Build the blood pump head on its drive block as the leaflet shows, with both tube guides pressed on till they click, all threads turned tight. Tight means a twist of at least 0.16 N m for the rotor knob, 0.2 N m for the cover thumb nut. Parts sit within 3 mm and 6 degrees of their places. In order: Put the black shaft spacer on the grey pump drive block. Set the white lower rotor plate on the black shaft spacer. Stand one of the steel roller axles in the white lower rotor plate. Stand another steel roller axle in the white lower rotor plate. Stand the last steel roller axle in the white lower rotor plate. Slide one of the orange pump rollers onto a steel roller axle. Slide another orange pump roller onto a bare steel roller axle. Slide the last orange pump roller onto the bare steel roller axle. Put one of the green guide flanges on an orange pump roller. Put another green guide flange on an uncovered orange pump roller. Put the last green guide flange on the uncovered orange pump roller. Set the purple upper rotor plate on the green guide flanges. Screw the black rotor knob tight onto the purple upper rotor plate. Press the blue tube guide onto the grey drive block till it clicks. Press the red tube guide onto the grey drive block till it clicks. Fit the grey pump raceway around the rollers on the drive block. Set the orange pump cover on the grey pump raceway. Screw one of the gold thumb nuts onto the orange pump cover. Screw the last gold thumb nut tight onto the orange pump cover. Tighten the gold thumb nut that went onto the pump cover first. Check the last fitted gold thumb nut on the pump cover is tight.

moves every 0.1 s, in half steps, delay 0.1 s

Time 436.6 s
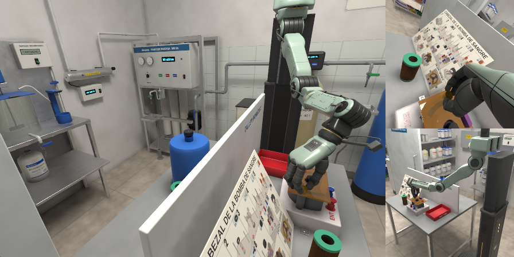C524 R584613372500600500402500481017t520540646i530577648m507575647r487548576e624553467

R496500500498440500500t499484503i500509502m501512503
R498500502500436500500t500492501i500503500m500504501
R500502502500436500500
R500502500498436500500i500498500m500498500
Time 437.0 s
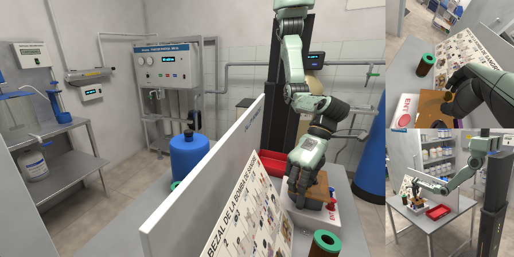C524 R583612372500600500419500441041t520526649i531585650m508586650r487548579e622563477

R498502500498436500500t499501500i500499500
R498502500500438500500t499502500
R498502500500440498500
R498502500498440498500t499502500
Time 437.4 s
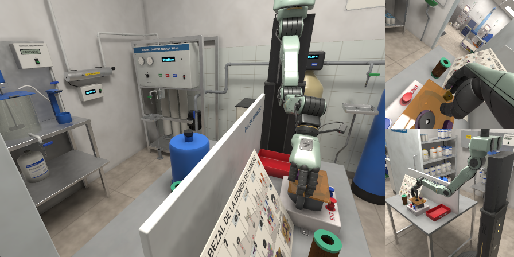C524 R584612372499600500456500410038t520527649i531584650m508584650r487548579e617566483

R496502500498438498500
R498502500500438500500t498501500
R498502500500438500500
R498502500500444498500
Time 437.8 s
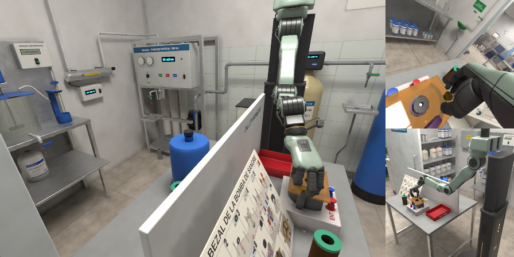C524 R583612372499600500501500400036t520529649i531584650m508584650r487548579e610564482

R498502500498468498500
R500502500498490498500
R500502500t499500499
Rt500503500i500498500m500497500
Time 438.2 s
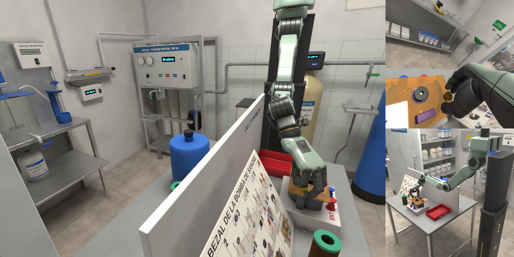C524 R583612372500600499527499404036t519529649i531584650m508584650r487548579e605560479

R498502498500500500500t500505500i500495500m500494500
Ri500495500
R500502500t500505500i500495500m500494500
Rt500505500i500495500m500494500
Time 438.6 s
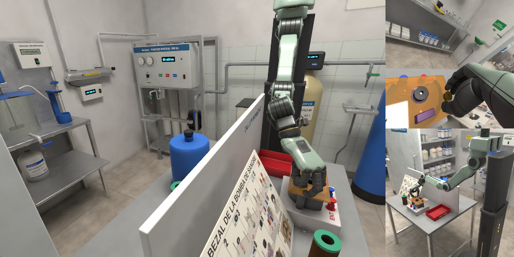C524 R583612372500600499527500404028t519532649i531579650m508579650r487548579e605559479

Rt500505500i500495500m500494500
Rt500505500i500495500m500497500
Rt500506500i500499500m500500499
Rt501510497i499495498m500494497
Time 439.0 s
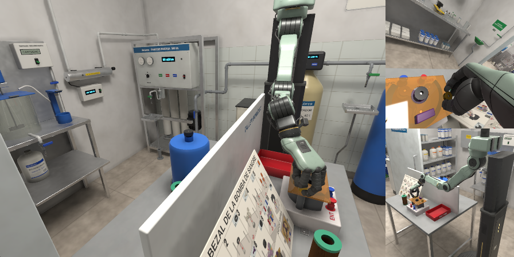C524 R583612372500600499527499404019t519536649i531574650m508574651r487548579e605559479

Rt503526491i498488496m499486494r500500497
Rt505538482i497480492m499479490r500500496
Rt506540481i497480492m498479490
Rt506540481i496480492m498478490r500500497
Rr500500497
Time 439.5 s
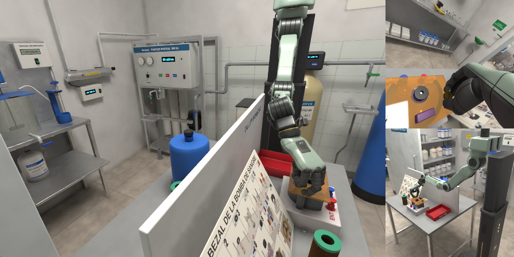C524 R583613372500600500527500404014t519539648i532572649m508573650r487548576e605559479

Rt507539482r500500497
Rr500501497
Rr500501497
R500500498500506500500
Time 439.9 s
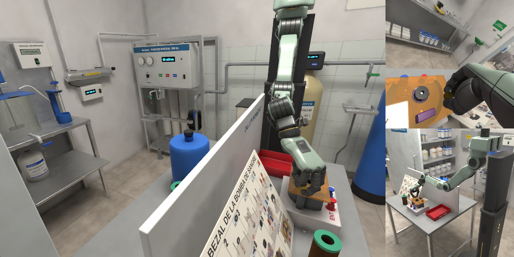C524 R583613372500600499528499404013t518540648i531571649m506572650r487549572e605559479

R500502498500530500500r500501497
R500502498502554500500
R500502498500562500500
R498502498500562500500t512540482m500477488r500502499
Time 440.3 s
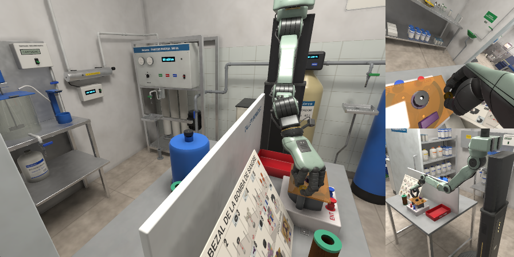C524 R584612372500600500507500400013t514540648i531570649m507574650r487550569e609563481

R496502498500546500500
Rt517540482i497485494m499475488
Rt518541481
R496500500502502500500
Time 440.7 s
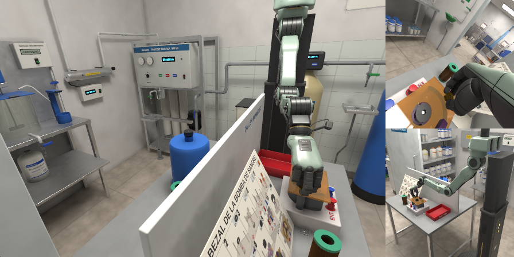C524 R584613372500600499477499403013t510540647i531569649m507574650r487552568e614566484

Rt516540482i495481492m502483492
hold
R502500498500520500500t516539482i495479491m503484492
R502502498500544500500
